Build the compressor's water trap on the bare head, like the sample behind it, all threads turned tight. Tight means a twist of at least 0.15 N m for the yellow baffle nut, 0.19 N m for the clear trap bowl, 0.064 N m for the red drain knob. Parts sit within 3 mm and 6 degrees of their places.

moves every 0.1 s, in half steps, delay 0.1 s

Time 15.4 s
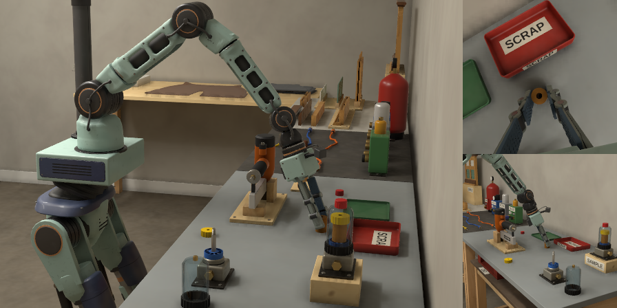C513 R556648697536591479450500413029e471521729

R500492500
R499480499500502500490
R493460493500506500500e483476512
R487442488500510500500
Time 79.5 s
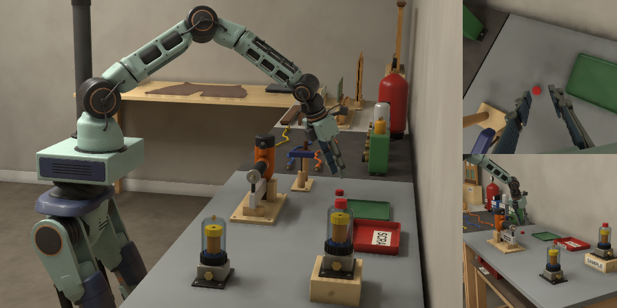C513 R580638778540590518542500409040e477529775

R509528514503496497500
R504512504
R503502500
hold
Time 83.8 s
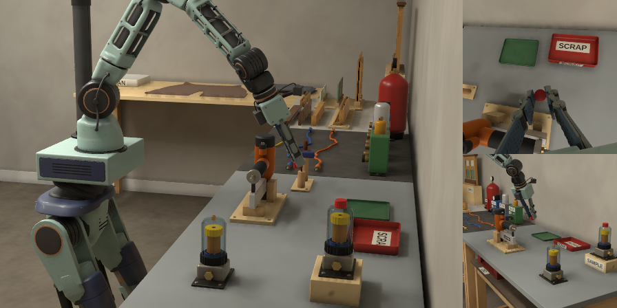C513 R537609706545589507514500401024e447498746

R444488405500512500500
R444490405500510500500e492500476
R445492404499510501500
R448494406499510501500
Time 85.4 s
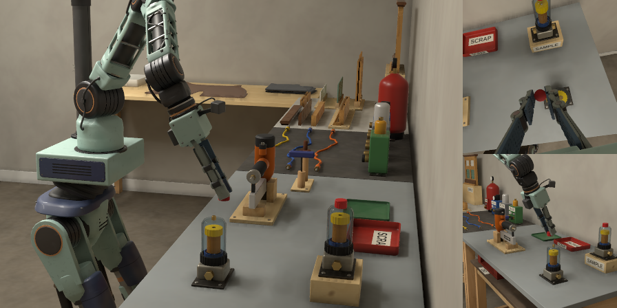C513 R490608627545589493484500401024e447509711

R482514466499506501500
R491506486
hold
R500500500
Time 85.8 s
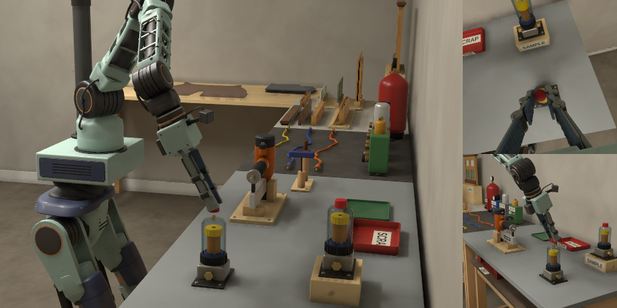C513 R485611619544589491480500402024e447513705

hold
hold
R500504500
R500508500
R500512500
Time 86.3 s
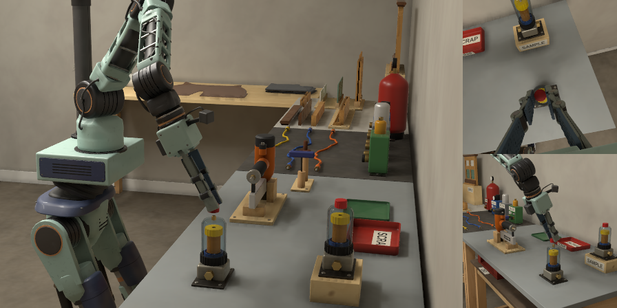C513 R485611619544589491480500402024e447513705

R500516500
R500518500
R500516500500504500500
R500512500500512500500
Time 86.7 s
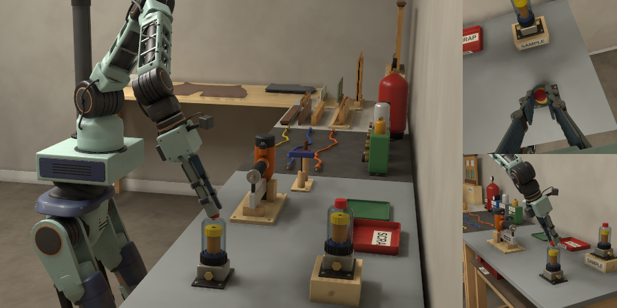C513 R485615619544589491480500402024e448514704

R499508501500520500500
R499508501500530500500
R500508503501534501500e519494529
R501508501501536501500
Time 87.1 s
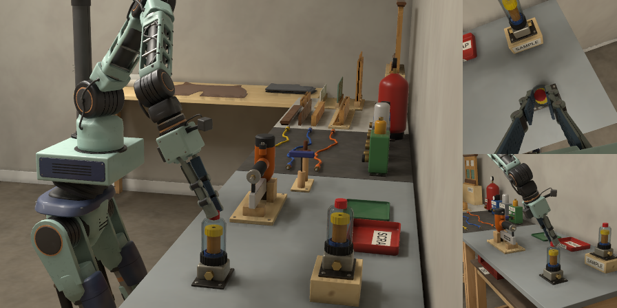C513 R485615619543589482463499407024e449511710

R501510501501536501500
R501510501503534500500
R501510501503528500500
R501510501501520501500
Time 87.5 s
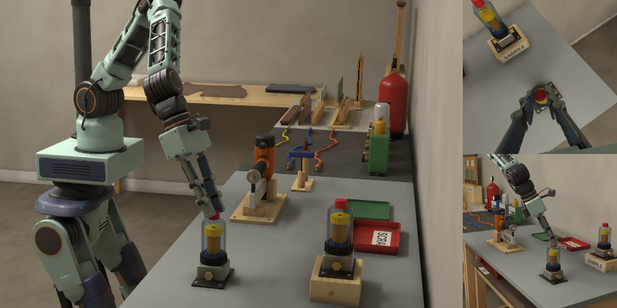C513 R486615619537589472440500420024e452510716

R500510500501514501500
hold
hold
R500506500501500501516
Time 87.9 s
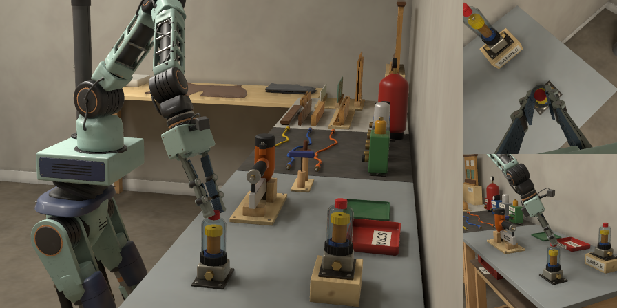C513 R486615619535589469434500425024e453510717

R500502500503498503500
R501500499504496504500
R501496499507492507500
R501498499512484514500
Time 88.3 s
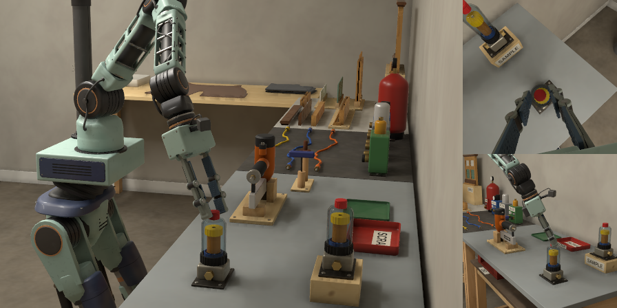C513 R486615619533590472436500423040e455512716

R503502497515474522500
R503502497518468531500
R500502497519466535500
R501502499516466532500
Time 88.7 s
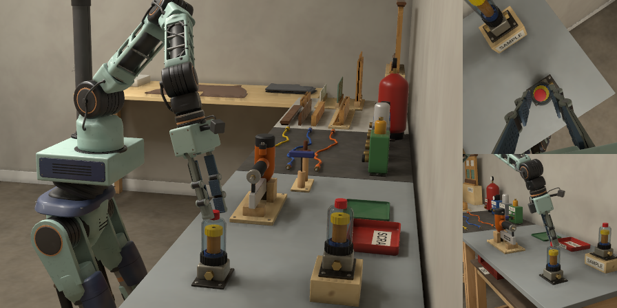C513 R486615619519597489453499412040e460522708

R503504497512472528500
R501502499508480521500
R501502499505480513500
R500500500502446504500
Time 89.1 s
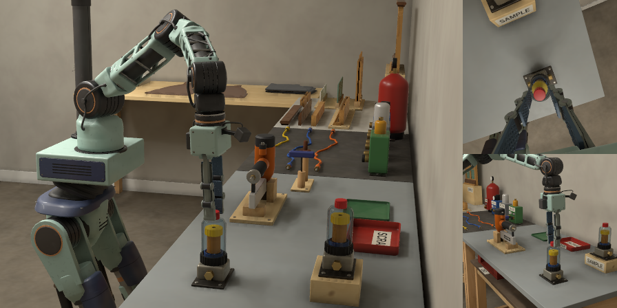C513 R486615618501600499471500404040e463530702

R500500500499410501500
R500498500499392499500
R501498501500390500500
R500500500500390500500
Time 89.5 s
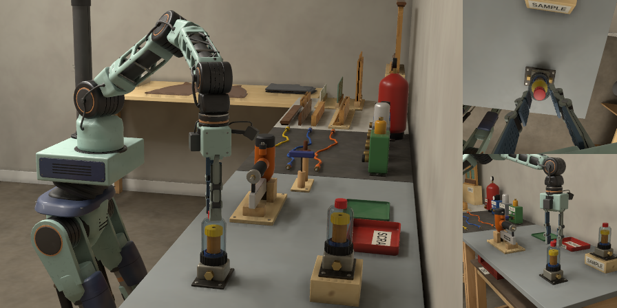C513 R486615618500600500537500407040e460528700

R501500499499392499500
R500500500499390499500e486490495
R500500500500390500500
R500500500499392501500
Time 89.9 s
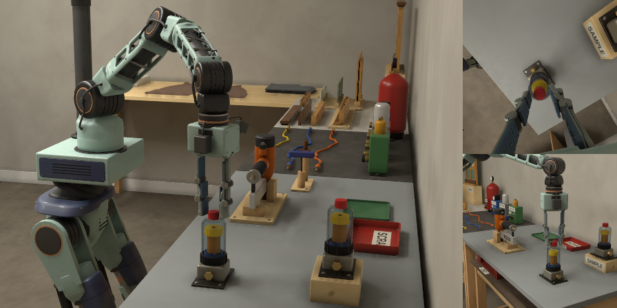C513 R486615618500600500594500465040e456526699

R500498500500390500500
R500498500500390500500
R501500499500388500500
R500502500500390500500
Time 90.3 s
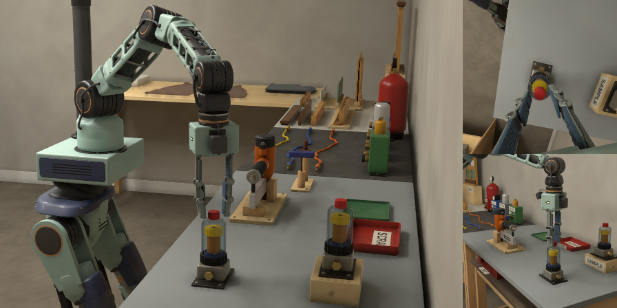C513 R487615618500600500589500546040e452524696

R500500500499392499500
R500498500499390499500
R500500500499388501500
R500500500499392501500
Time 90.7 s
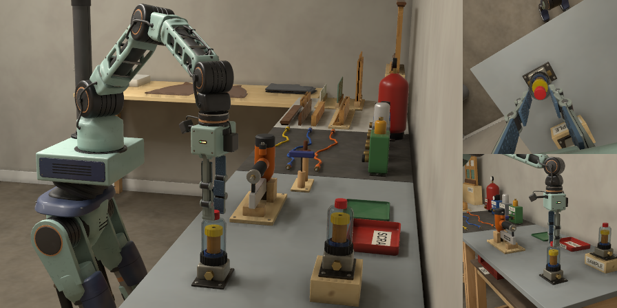C513 R487615618500600500525500597040e447523694

R500500500500390500500
R499500501500390500500
R500500500500390500500
R500500500499390499500
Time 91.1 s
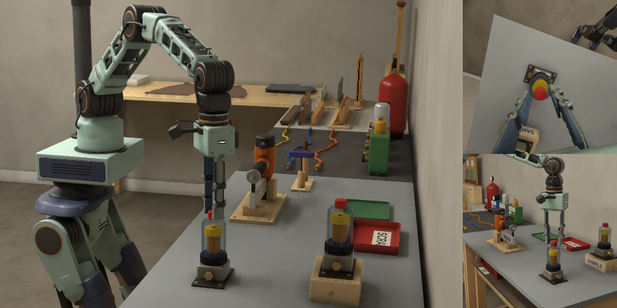C513 R486615618500600500455500589040e444522692

R500500500499388499500
R500500500499390501500
R501500499499388501500
R500500500500390500500
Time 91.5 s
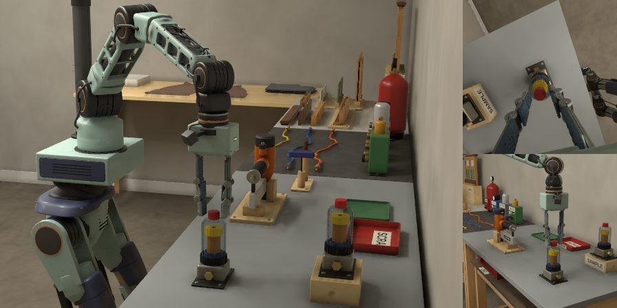C513 R487615618500600500401500516040e438523688

R497500500500396500500e486500492
R500500500500436500500
hold
hold
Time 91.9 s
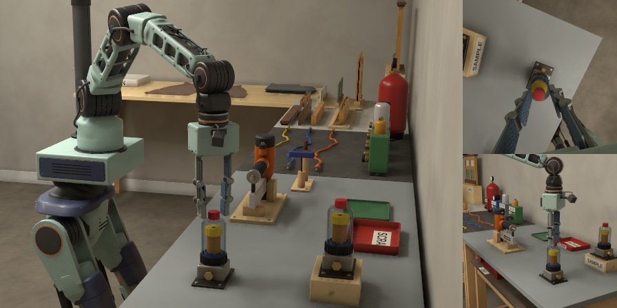C513 R487615618500600500410500457040e437523687

hold
R500500500500500500480
R501502501
hold
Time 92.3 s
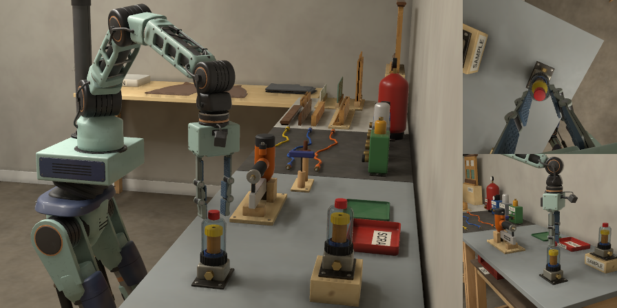C513 R487615618500600500410500457034e437523687

R499502501500508500500
R500500500500548500500
R500500500500588500500
R500500500501606499495
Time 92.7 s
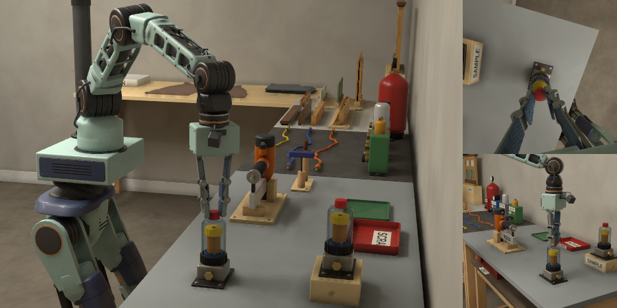C513 R487616618500600500401500490024e438523688

R500500500501610499500
R500500500500610500500
R501502501500612500500
R501502501500612500500
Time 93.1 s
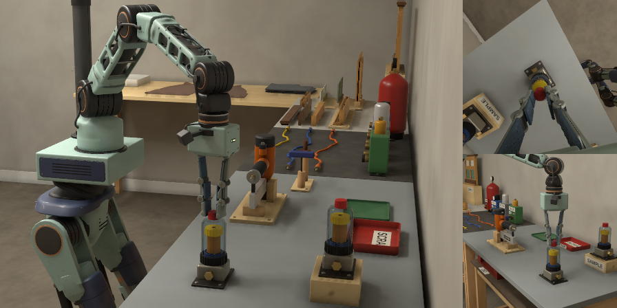C513 R486616618500600500426500568024e442522691

R501502501501610499500
R501502499501610499500
R501502499501612499500
R503502500500612500500
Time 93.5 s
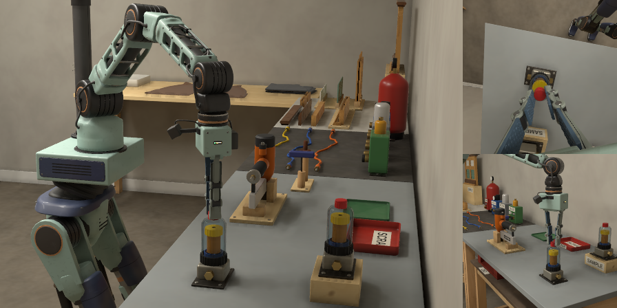C513 R486616618501600500501500600024e446522693

R501502499501610501500
R501502499503610500500
R501502499501610499500
R501502499500612500500
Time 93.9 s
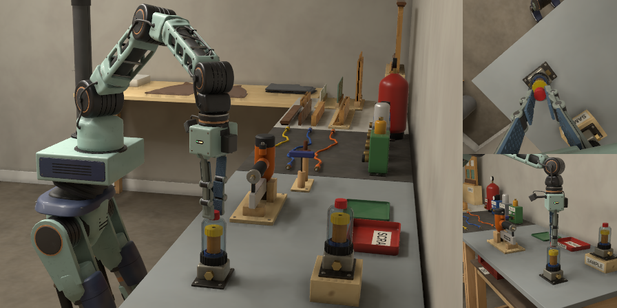C513 R486616619500600500575500566024e451523696

R501502499500608500500e526510514
R501502499500610500500
R500502497500612500500
R500502497500612500500
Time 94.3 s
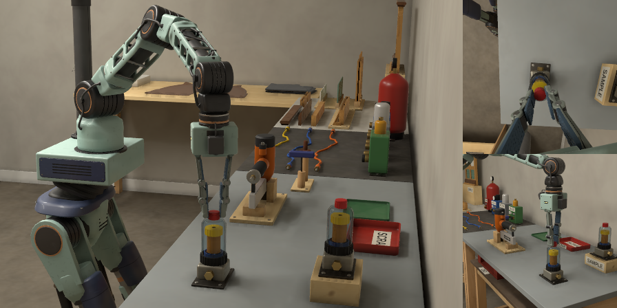C513 R487616619500600500599500489024e456525698

R500502497500610500500
R500502497500612500500
R499504499500612500500
R499504499500612500500
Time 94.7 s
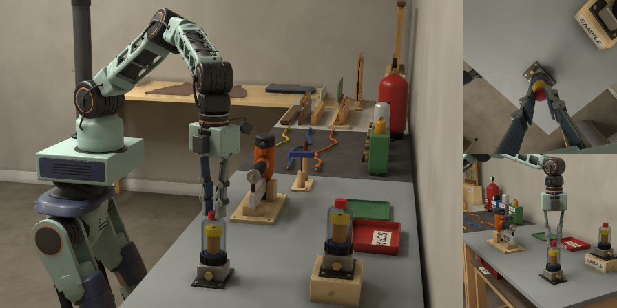C513 R487616618500600500559500419024e460527700

R499504499500612500500
R499504499501612501500
R499504499501612501500
R497504500500612500500e523516508
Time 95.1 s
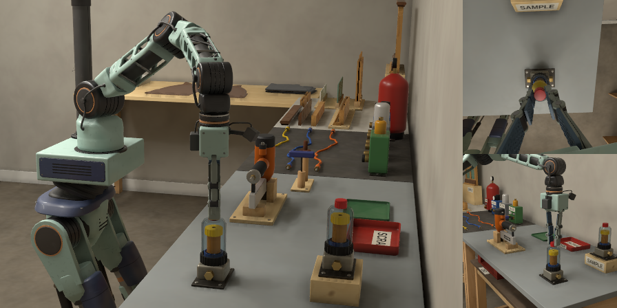C513 R487616618500600500480500402024e463530702

R497504500500614500500
R497504500501610501500
R497504500503604500500
R499504501501566501500
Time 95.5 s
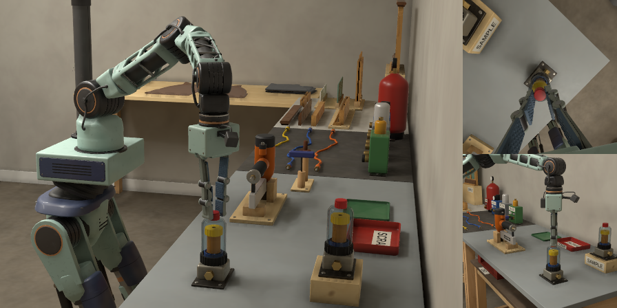C513 R487616618501600500415500448024e467533704

hold
hold
hold
R499504501500500500516
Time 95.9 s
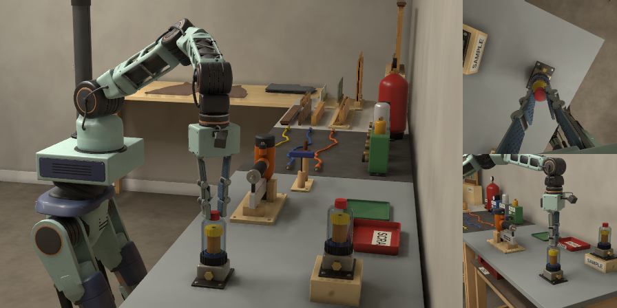C513 R487616618500600500409500458024e468534704

R499504501500492500500
R500502500500454500500
R499500499500414500500
R499498499500398500500e487490493
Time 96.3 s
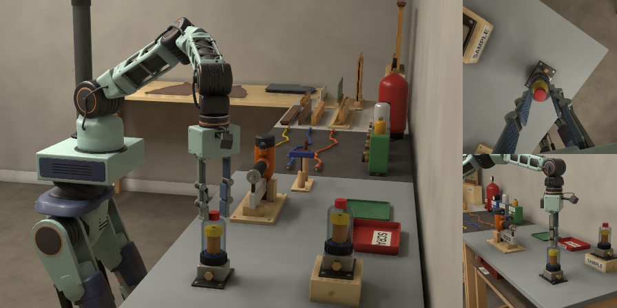C513 R487616618500600500428500431040e466533703

R500498500500392500500
R500500500500394500500
R500500500499392499500
R500500500499394499500
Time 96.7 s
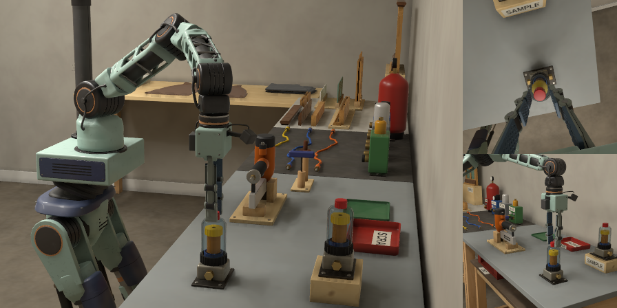C513 R487616618500600500500500400040e463530702

R499500501499392501500
R500498500499394501500
R500500500500392500500
R500500500500394500500
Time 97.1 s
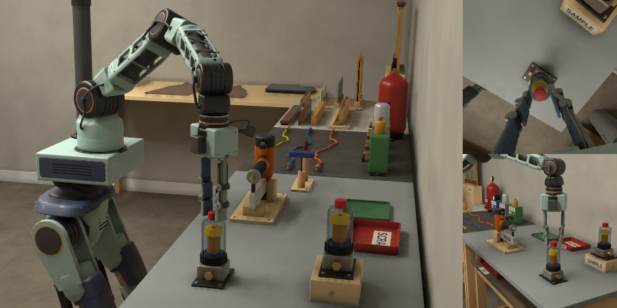C513 R487616618500600500573500431040e458527700

R500500500500394500500
R500500500500394500500
R500498500499394499500e487492493
R500498500499394499500
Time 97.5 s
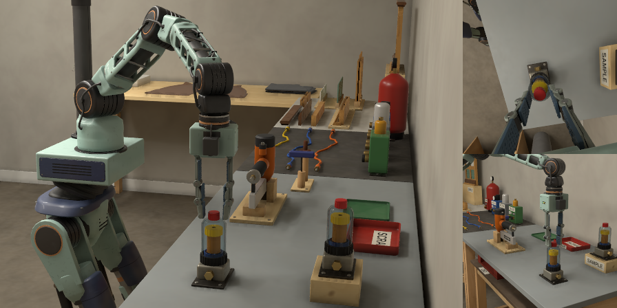C513 R486616618500600500600500505040e455525698

R500500500499392501500
R500500500499392501500
R500500500500394500500
R500500500500392500500
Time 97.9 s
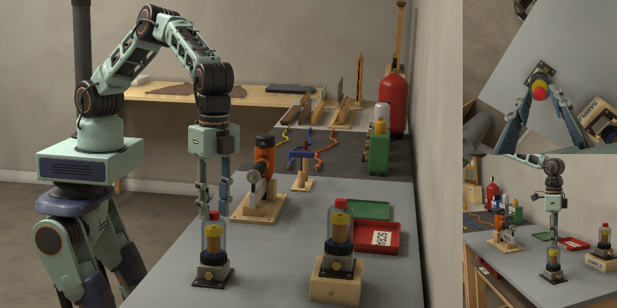C513 R487616618500600500566500576040e451523696

R500500500500392500500
R500500500500392500500
R500500500499392501500
R500500500497392500500
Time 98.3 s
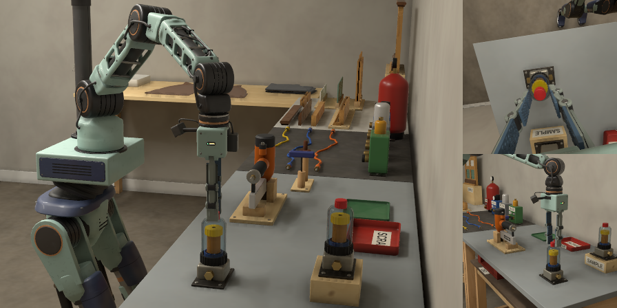C513 R487616618500600500490500599040e446523693

R500500500500394500500
R499498499500394500500
R501500499500392500500
R500500500500394500500
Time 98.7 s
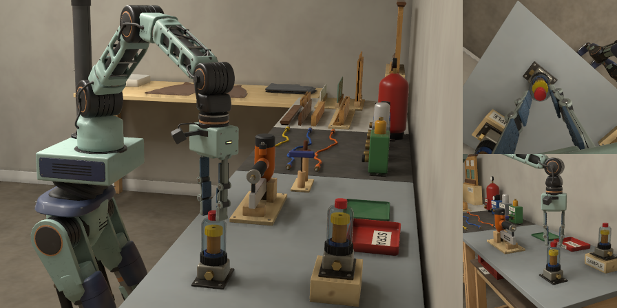C513 R487616618500600500421500561040e442522690

R500500500500394500500
R500500500499392499500
R500500500499400499500
R500500500499436501500
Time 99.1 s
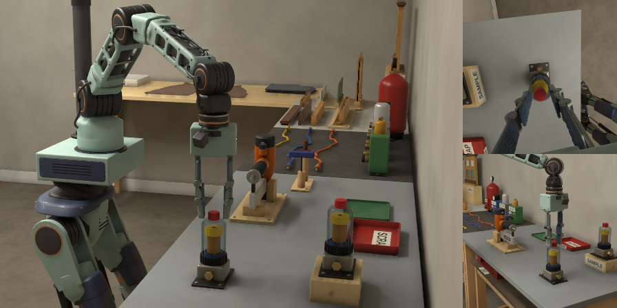C513 R487616618501600500401501488040e437523688

R500500500500478500500
hold
hold
R500500500500500500479
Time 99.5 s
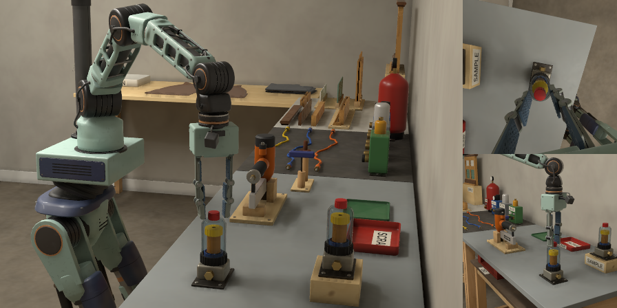C513 R487616618501600500402501478040e437523687

hold
hold
R499500499500508500500
R499500499500546500500
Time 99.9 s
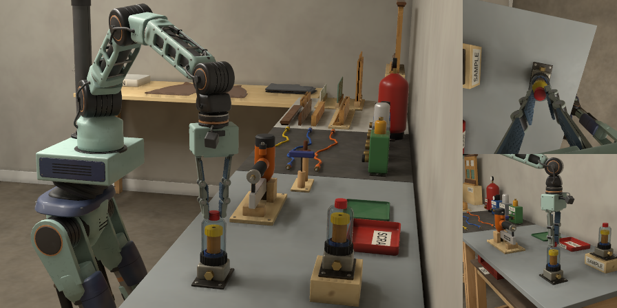C513 R487616618500600500402500480024e437523687

R500500500500586500500
R500500500500602500494
R500500500500606500500
R500500500500608500500
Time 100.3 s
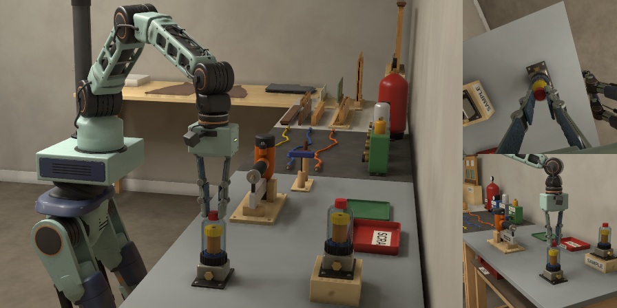C513 R486616618500600500413500549024e441522690

R500502500500606500500
R500502500501606499500e526502514
R500502500501606499500
R500502500501606501500
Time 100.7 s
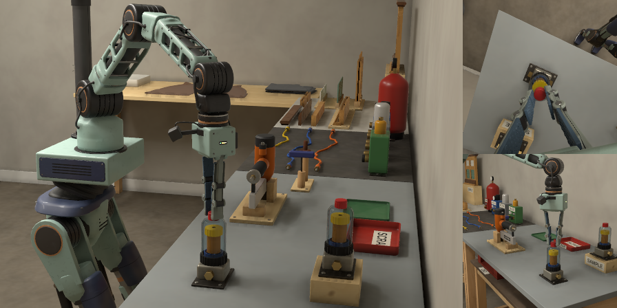C513 R486616618501600500466500594024e444522692

R501502499501606501500
R501502499500608500500
R501502499500608500500
R501502499501606499500
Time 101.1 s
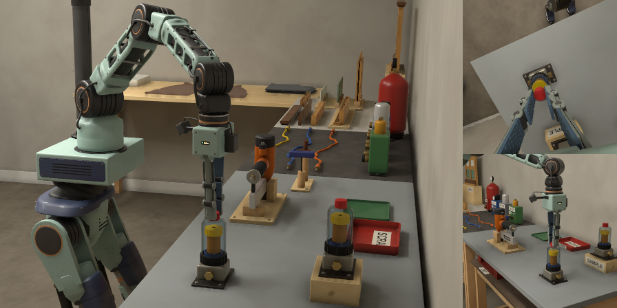C513 R486616618500600500553500585024e450523695

R500502497501606499500
R500502497500606500500
R500502497500608500500
R499502499500608500500
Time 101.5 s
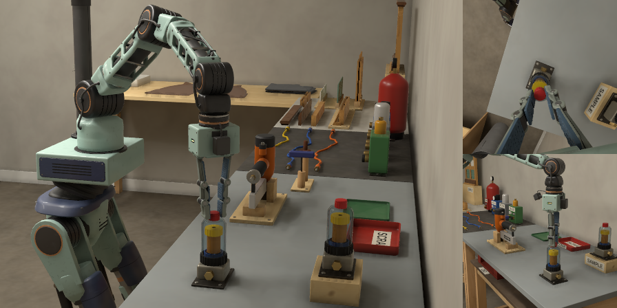C513 R487616618500600500598500520024e454525697

R499502499500608500500
R499502499500606500500
R499502499500606500500
R499502499500608500500
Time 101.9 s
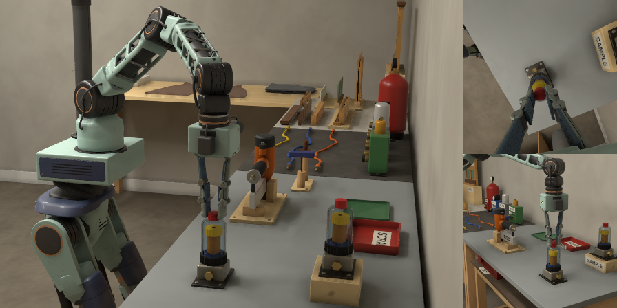C513 R487616618500600500582500443024e458526700

R499502499500608500500e524516509
R499504499500608500500
R499504499501606501500
R499504499501606501500
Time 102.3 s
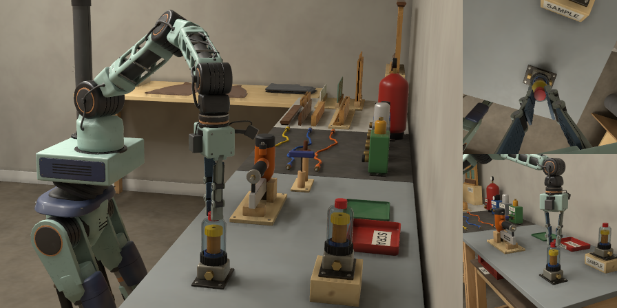C513 R487616618500600500516500401024e462529701

R497504500500608500500
R497504500500606500500
R497504500501606501500
R497504500501608501500
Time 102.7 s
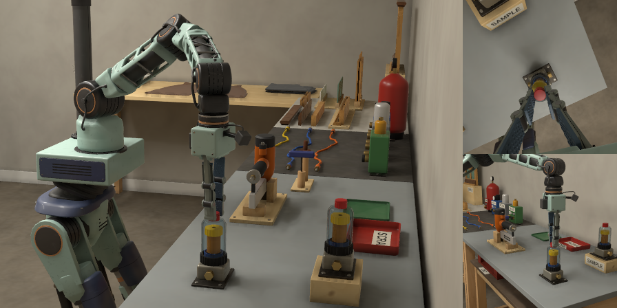C513 R487616618500600500440500420024e466532703

R497504500501600501500
R497504500501562501500
R499504499500524500500
hold
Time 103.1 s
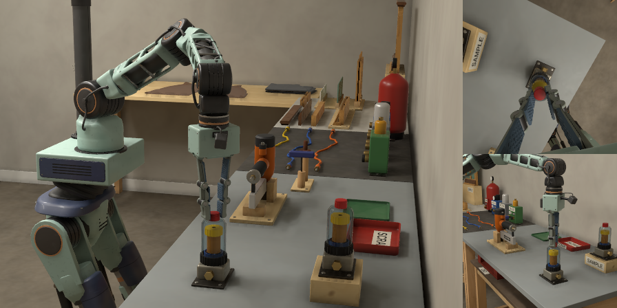C513 R487616618500600500410500457024e467534704

hold
R499502499500500500516
R499502499500492500500
R500502500500454500500e499498499
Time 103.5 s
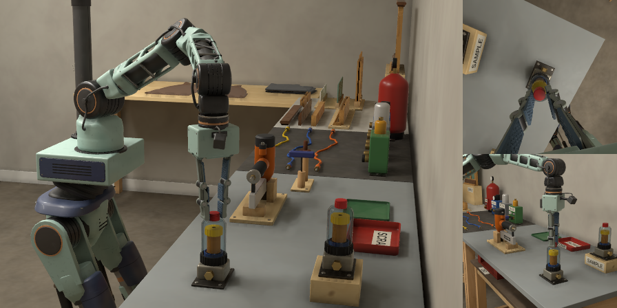C513 R486616618500600500410500456037e467534704

R501500501500416500500
R500500500500398500500
R500498500500392500500
R500500500500394500500
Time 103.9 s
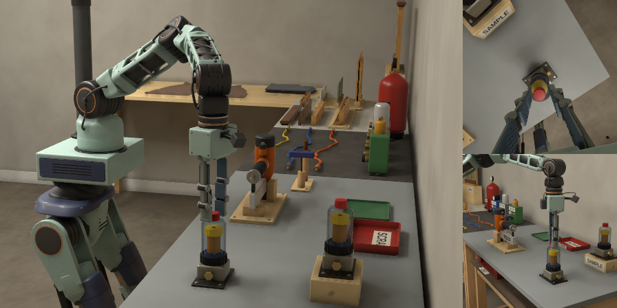C513 R486616618500600500461500408040e465531702

R501500499497396500500
R500500500497394500500
R499498501500392500500
R500500500500394500500
